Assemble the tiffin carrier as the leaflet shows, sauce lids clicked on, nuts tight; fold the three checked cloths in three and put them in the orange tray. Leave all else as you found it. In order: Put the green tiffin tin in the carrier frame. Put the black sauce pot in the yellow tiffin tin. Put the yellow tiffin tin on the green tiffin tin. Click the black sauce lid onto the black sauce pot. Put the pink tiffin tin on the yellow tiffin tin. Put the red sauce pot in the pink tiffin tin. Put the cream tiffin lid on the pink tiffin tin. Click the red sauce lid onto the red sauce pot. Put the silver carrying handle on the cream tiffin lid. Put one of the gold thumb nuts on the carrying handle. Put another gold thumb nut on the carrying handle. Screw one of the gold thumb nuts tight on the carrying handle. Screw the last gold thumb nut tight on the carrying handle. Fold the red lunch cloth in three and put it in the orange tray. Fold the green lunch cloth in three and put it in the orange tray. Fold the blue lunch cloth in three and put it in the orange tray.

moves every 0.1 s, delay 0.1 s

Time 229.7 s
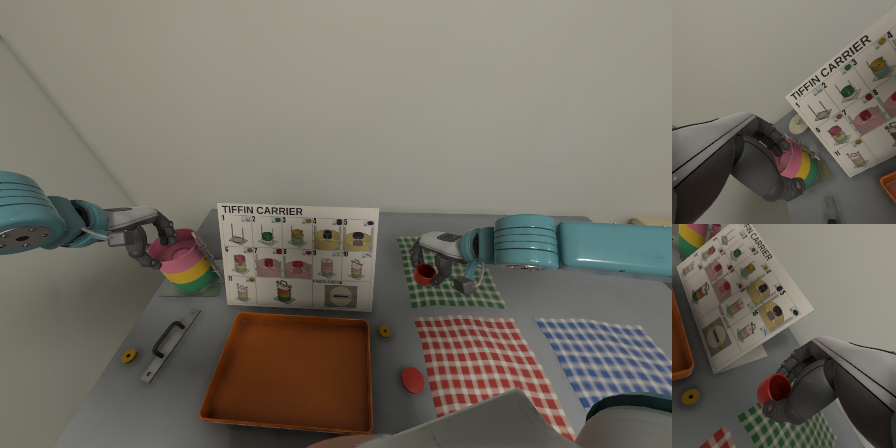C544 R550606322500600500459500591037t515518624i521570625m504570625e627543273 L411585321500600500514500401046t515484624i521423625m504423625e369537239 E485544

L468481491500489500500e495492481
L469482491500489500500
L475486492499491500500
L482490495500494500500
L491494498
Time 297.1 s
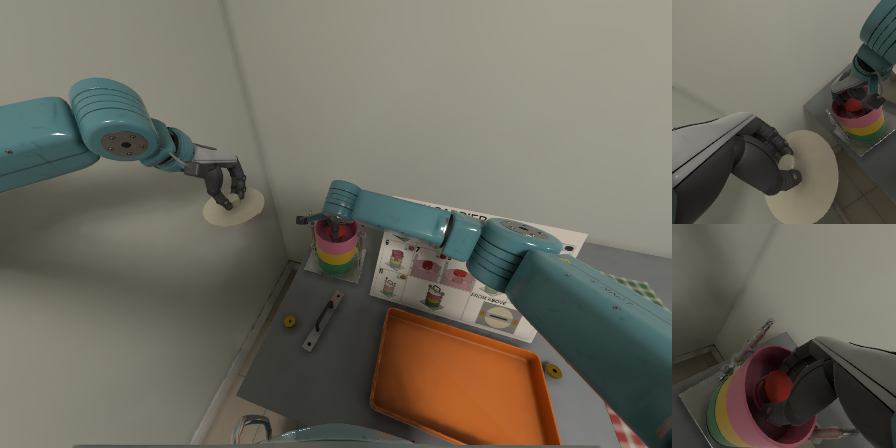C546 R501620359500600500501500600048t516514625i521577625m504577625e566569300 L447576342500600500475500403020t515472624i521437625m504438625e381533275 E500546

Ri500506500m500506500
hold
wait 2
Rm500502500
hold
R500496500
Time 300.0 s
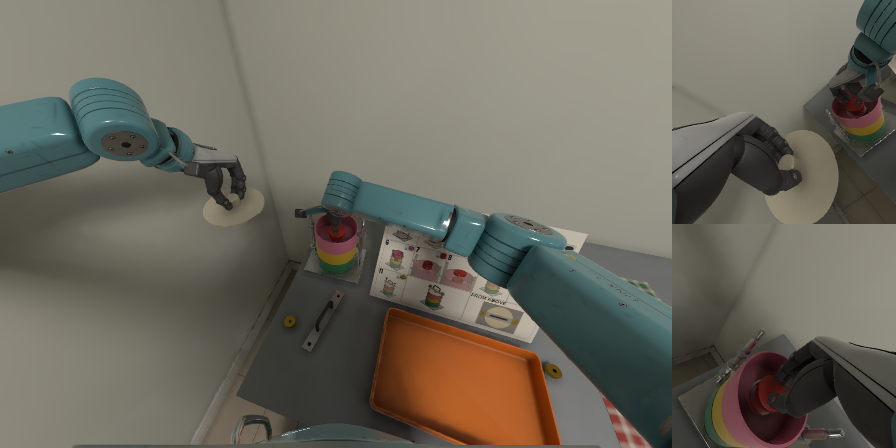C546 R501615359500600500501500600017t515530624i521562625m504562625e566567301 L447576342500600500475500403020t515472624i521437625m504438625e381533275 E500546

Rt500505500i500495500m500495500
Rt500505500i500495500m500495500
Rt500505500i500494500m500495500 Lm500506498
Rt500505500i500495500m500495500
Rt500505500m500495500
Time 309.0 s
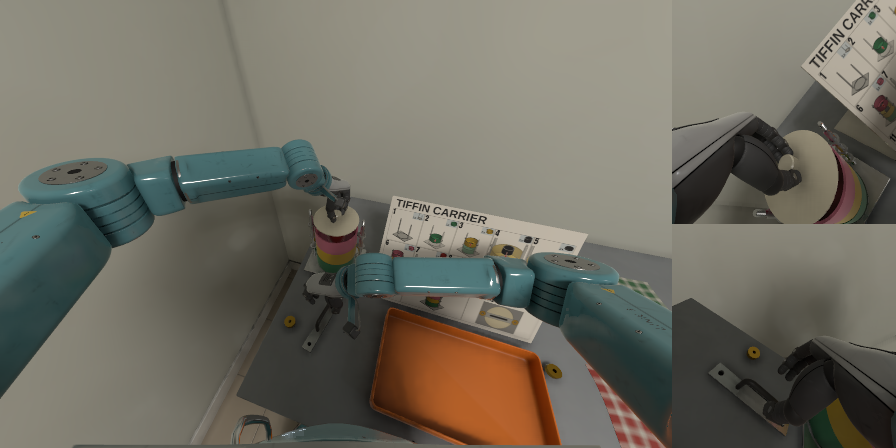C546 R494635311501600499413501549044t515517624i521577625m504577625e587577291 L502606360500600498449499414020t515472624i521437625m504437625e426548304 E500546

L500506500
hold
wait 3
L500500500
L500501500
hold
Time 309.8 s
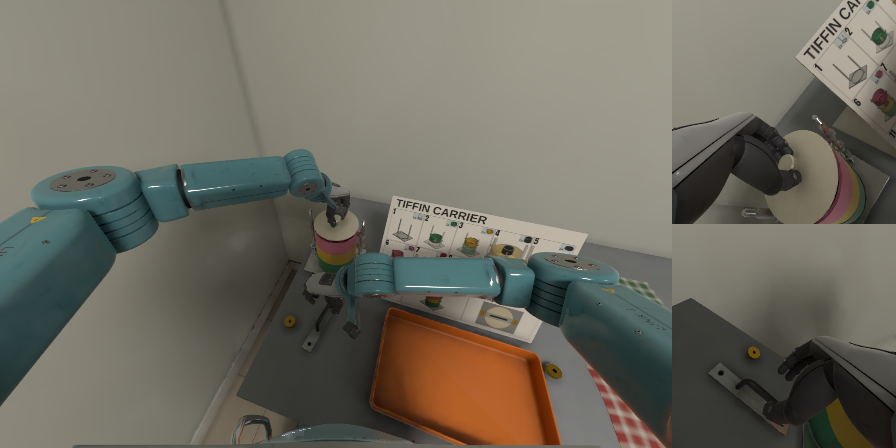C546 R494635311501600499413501549044t515517624i521577625m504577625e587577291 L502609360500600499449499414020t515472624i521437625m504437625e427549303 E500546

L500502500
L500502500
L500503500
L500503500
L500503500
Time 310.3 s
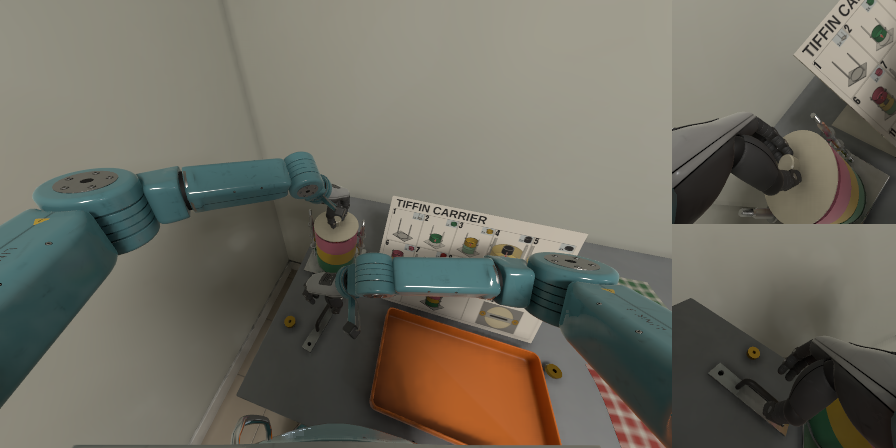C546 R494635311501600499413501549044t515517624i521577625m504577625e587577291 L502610360500600499449499414020t515472624i521437625m504437625e427550303 E500546

L500502500
L500502500
L500503500
L500503500
hold
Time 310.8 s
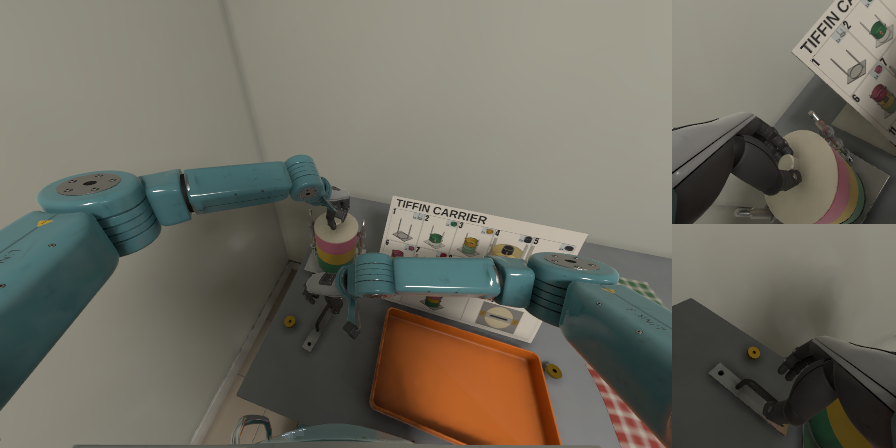C546 R494635311501600499413501549044t515517624i521577625m504577625e587577292 L502611360500600499449499414020t515472624i521437625m504437625e427551303 E500546

L500500500
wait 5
Lt501486496i500507498
Lt500493499i500504499m500503499
Lt500501500i499500500m500499500
Li500499500
Lt500501500i500498500m500498500
Lt500502500i500498500m500498500
Lt500503500i500496500m500497500
Lt500507500i500490500m500491500
Lt500505500i500489500
Lt500503500i500490500
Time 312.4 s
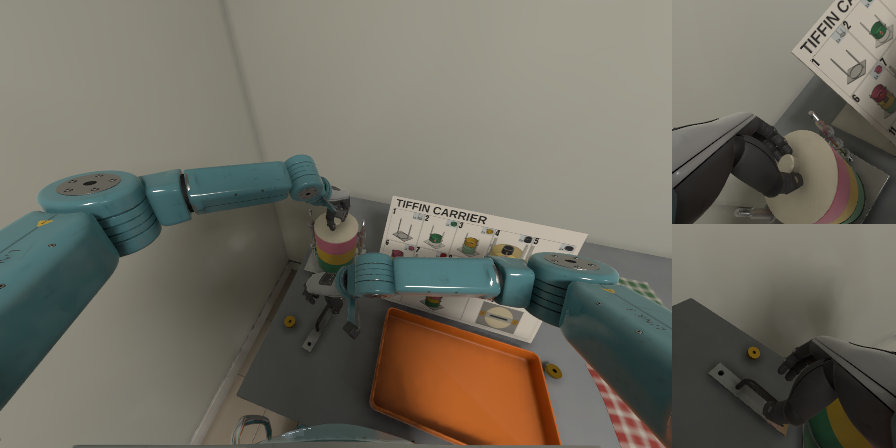C546 R494635311501600499413501549044t515517624i521577625m504577625e587577292 L502611360500600499449499414034t515479624i521429625m504430625e427551303 E500546

hold
L500496500
L500490500i500499500m501500500
R500501500t500504500i500496500m500495500 L500481500i500503500
R500503500 L499473499i500504500
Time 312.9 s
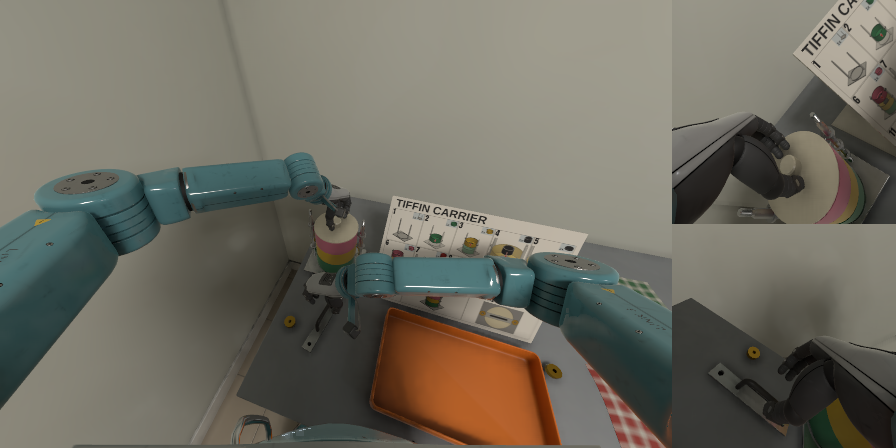C546 R494635311501600499413501549044t515517624i521577625m504577625e587577291 L502609360500600499449499414041t515480624i521422625m504426625e427550303 E500546

R499507499t500504500i500496500 L492470494500501500500
R499509499t500504500m501500500 L481472487500504500500
R499510499501500501500t501512498i499493499m500497499 L472480481500506500500
R499511499t500501500i500499500m500499500 L466490477501506500500e460491486
R500511500t501507499i500495499m500496499 L465497475500506500500
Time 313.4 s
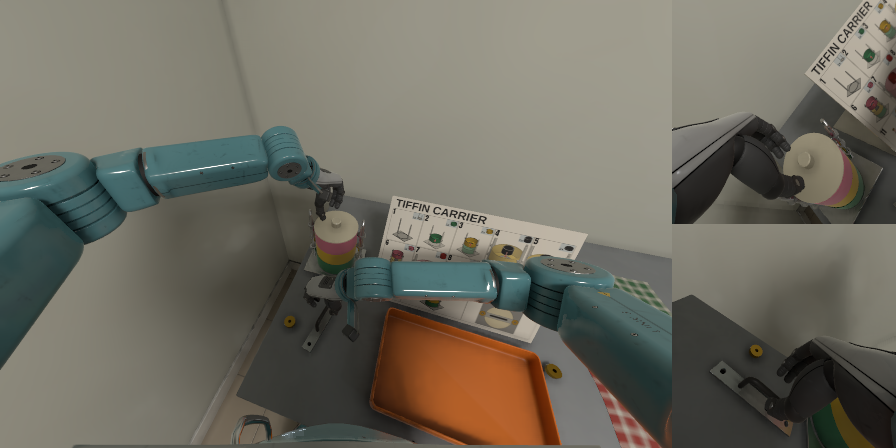C546 R493638311500600500413500549032t515524624i521571625m504572625e586579290 L495596355500600499445500417040t515480624i521426625m504426625e417544301 E500546

R500511500t500494501i500503501m500501501 L464500475500506501500
R499509500 L464504476500506500500
R500507500 L464508477500505500500
R500504500i500501500 L464511478499504500500
L464514478499503500500
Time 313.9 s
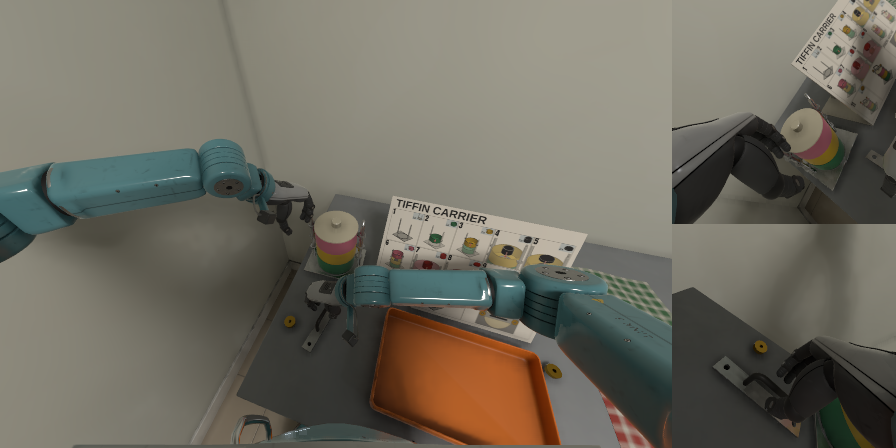C546 R493644311500600500413500549034t515523624i521571626m504572625e586582289 L476597342500600501437501423039t515480624i521426625m504426625e396543290 E500546

L464516478499503501500
L465516479500503501500
L468515480500503500500
L471514482e480499473
L477511486499502500500
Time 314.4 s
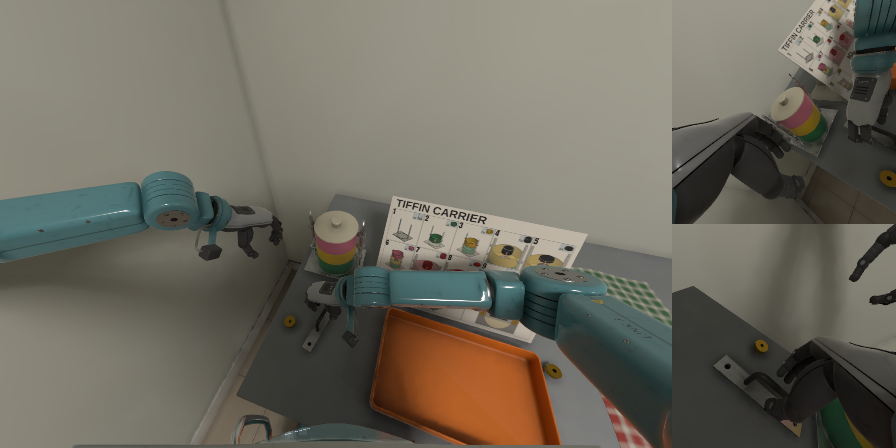C546 R493644311500600500413500549035t515522624i521572625m504572625e586582289 L456605330500600501432500427039t515480624i521426625m504426625e379546271 E500546

L483507490
L490505494
hold
hold
Rm500499500
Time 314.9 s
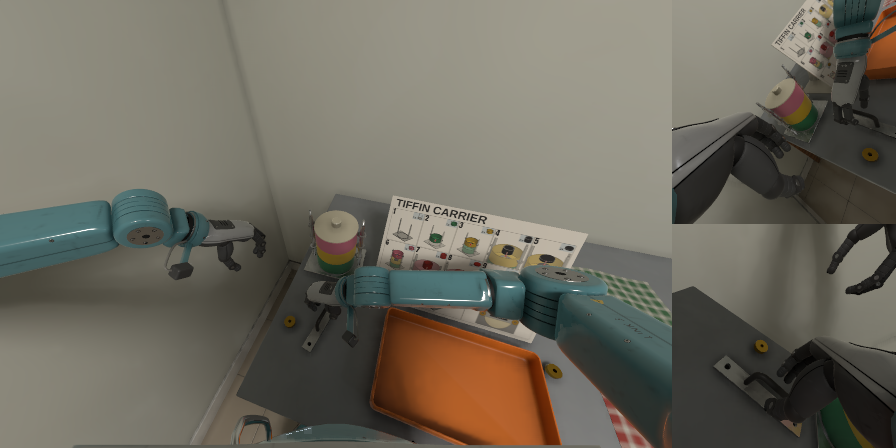C546 R493644311500600500413500549035t515522624i521572625m504572625e586582289 L450608326500600500431500428039t515480624i521426625m504426625e376545267 E500546

R500501500t500504500i500495500m500495500
R500502500
Rt500504500i500495500m500495500
Rt500504500i500495500m500495500
Ri500495500m500495500
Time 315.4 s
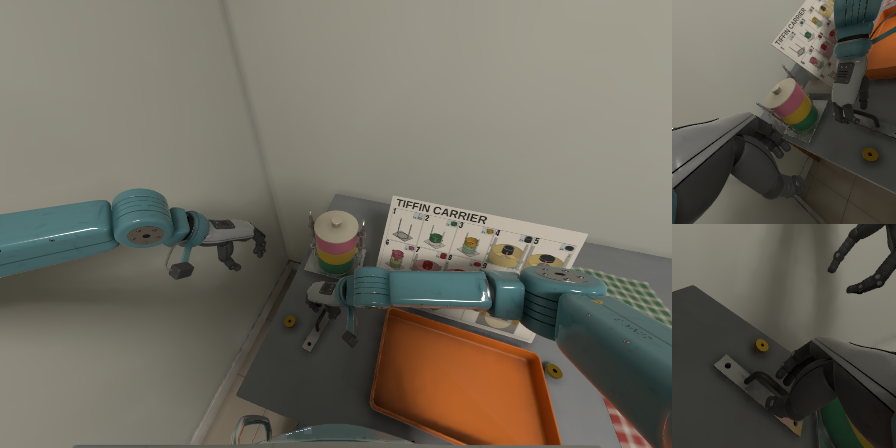C546 R493644311500600500413500549026t516525624i521567625m504567625e586582289 L450608326500600500431500428039t515480624i521426625m504426625e376545267 E500546

Rt499503500i500495500m500494500
Rt499503500i500495500m500494500
Rt500504500i500495500m500494500
Rt500504500i500495500m500494500
Rt500504500i500495500m500494500
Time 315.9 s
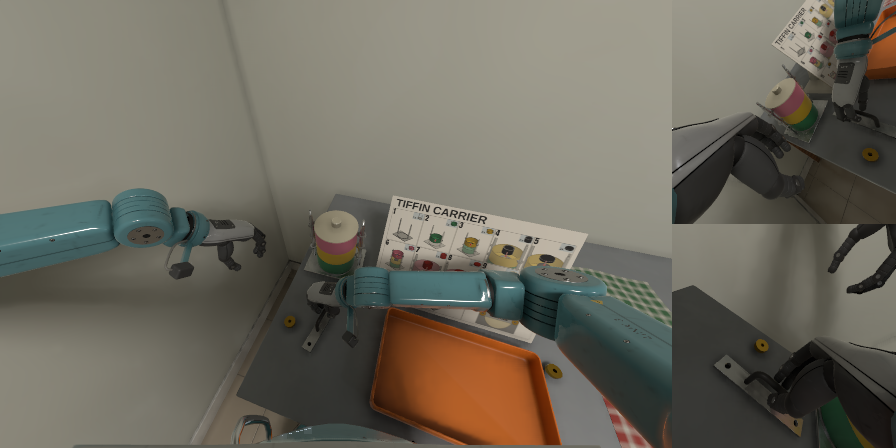C546 R493644311500600500413500549012t515531624i521559626m504557626e586582289 L450608326500600500431500428039t515480624i521426625m504426625e376545267 E500546

Rt500504501i500494500m500494500
Rt500504500i500494500m500499499
Rt500503499i500498499m500498498
Rt501509496i500495497m500496497
Rt501515495i499492496m501494498
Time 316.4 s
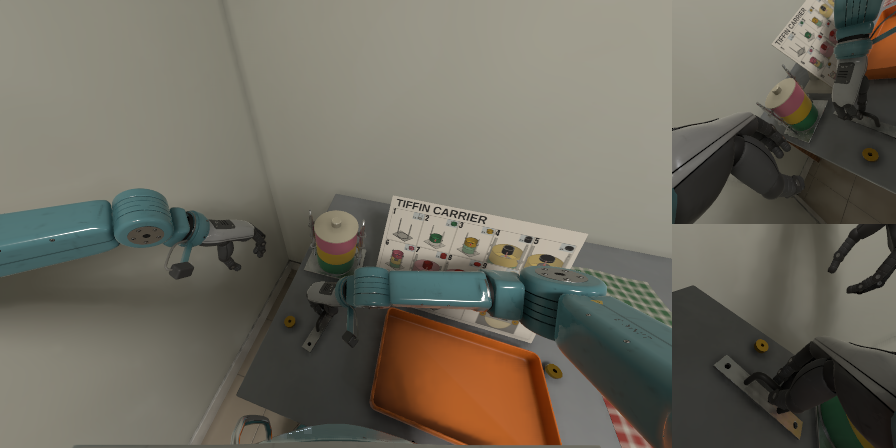C546 R493644311500600500413500549006t515533625i521554626m504554626e586582289 L450608326500600500431500428039t515480624i521426625m504426625e376545267 E500546

Rt502516495i499491496m501494498
Rt501515495
Ri499490496m500494497
hold
hold
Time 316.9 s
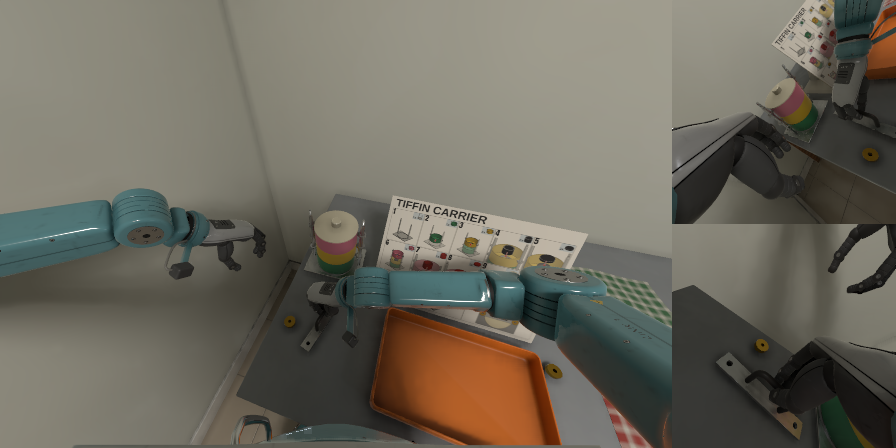C546 R493644311500600500413500549003t515535624i521553625m505553626e586582289 L450608326500600500431500428039t515480624i521426625m504426625e376545267 E500546

Lt500501500i500499501
Lt500507501i499491502m500509496
Lt500519501i497480501m500522480
Lt500524500i495476499m501528461
Lt500525498i495478497m502520456
